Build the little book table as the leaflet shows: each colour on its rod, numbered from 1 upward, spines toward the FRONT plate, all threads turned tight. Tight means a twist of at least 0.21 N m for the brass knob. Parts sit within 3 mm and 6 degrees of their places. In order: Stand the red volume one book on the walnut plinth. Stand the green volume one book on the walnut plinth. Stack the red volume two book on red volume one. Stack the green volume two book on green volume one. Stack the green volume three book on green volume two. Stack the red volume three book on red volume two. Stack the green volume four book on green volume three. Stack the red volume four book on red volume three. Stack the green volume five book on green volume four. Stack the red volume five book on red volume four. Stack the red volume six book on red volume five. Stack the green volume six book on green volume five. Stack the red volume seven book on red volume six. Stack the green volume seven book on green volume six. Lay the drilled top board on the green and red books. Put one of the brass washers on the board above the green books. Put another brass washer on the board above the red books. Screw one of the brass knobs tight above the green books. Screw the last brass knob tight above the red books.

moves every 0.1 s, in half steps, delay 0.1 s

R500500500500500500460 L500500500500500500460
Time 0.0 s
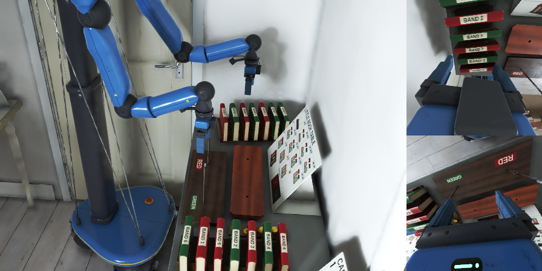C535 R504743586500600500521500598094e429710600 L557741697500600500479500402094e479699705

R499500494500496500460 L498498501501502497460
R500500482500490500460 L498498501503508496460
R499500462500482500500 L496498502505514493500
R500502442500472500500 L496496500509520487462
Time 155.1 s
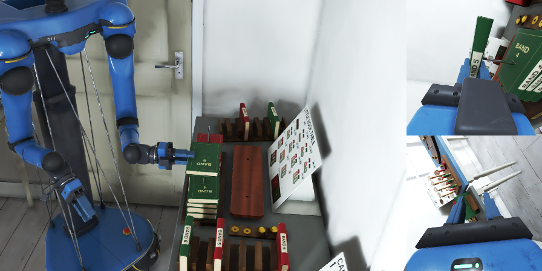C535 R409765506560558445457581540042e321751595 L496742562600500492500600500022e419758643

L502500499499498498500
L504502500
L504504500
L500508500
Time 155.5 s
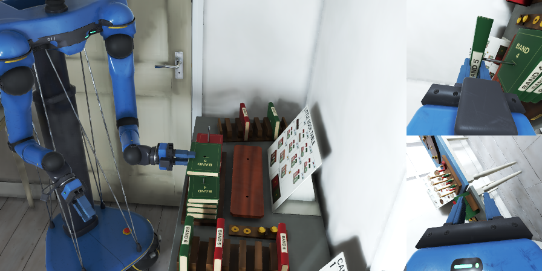C535 R409765506560558445457581540042e321751595 L497743562600500493500600500022e419758643

L498510501
L498512501
L500514500
L500514500
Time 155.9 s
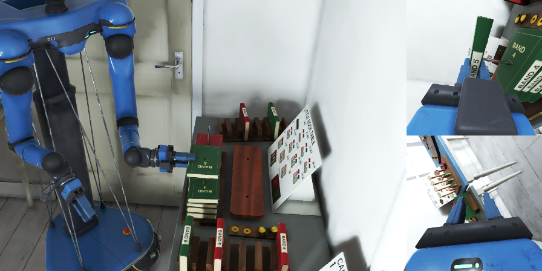C535 R409765506560558445457581540042e321751595 L497746562600500493500600500022e419758643

L500508500
hold
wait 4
L498496501
hold
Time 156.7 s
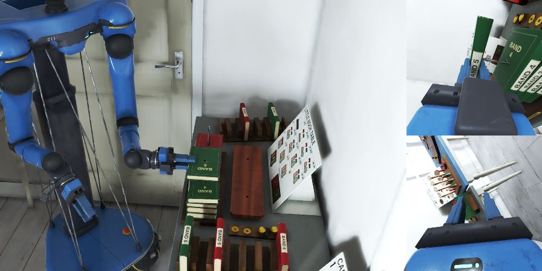C535 R409765506560558445457581540042e321751595 L497747562600500493500600500022e419758643

hold
hold
L501518502
L501540502
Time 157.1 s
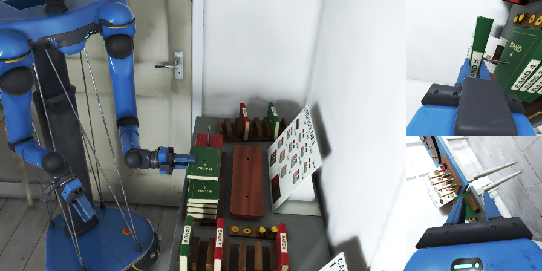C535 R408765506560558445457581540042e321751595 L497749562600500493500600500022e419758644

L500558500
L498564501502500499500
L498550501
L500530500500500500510
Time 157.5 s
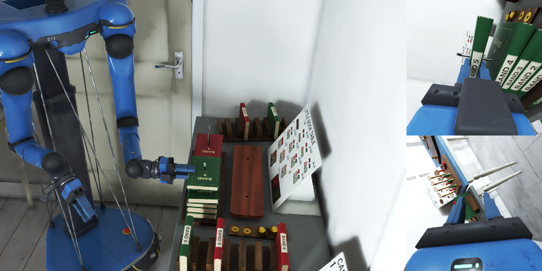C535 R409765506560558445457581540042e321751595 L497762562600500493501600500022e419758644

L500512500500500500506
hold
hold
hold
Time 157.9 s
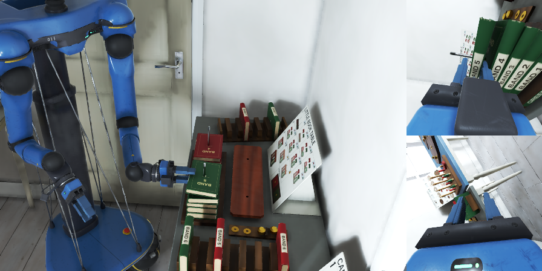C535 R408765506560558445457581540042e321751595 L497763562600500492500600501028e419758644

hold
L498496501
L498498501
L494498501
L483500502
L472502503
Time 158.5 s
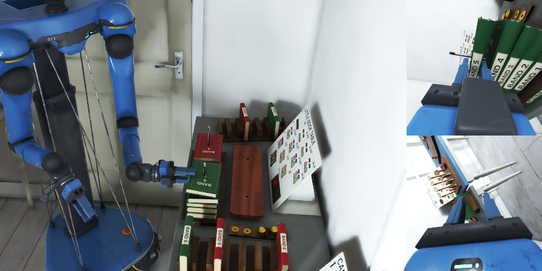C535 R409765506560558445457581540042e321751595 L496764562600500493500600501028e419758644

L468504503
L470504502
L474498502
L479488504500500500515
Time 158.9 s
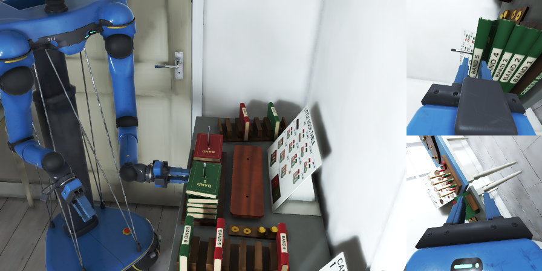C535 R408765506560558445457581540042e321751595 L488764563600499492501600500028e418758646

L484472504501504502500
L493454504503510505500
L513434507504518509500
L530420507506524513500
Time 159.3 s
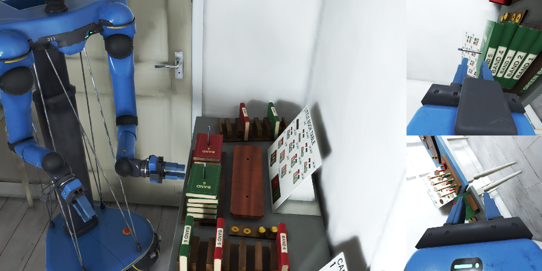C535 R408765506560558445457581540042e321751595 L488754564599504485496600503043e418758651

L542416508506528513500
L545416509508530512500
L545422509509530513500
L547428508507532514500
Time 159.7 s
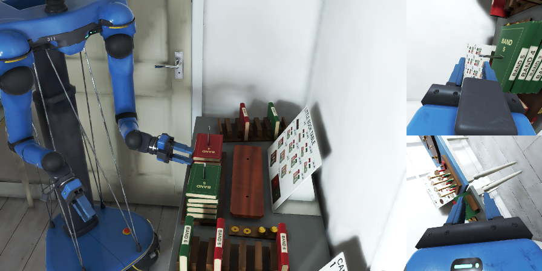C535 R408765506560558445457581540042e321751595 L497736565592516464487599510043e415758655

L547438508507532514500
L545446509508532512500
L542456508508532512500
L539466507506528513500
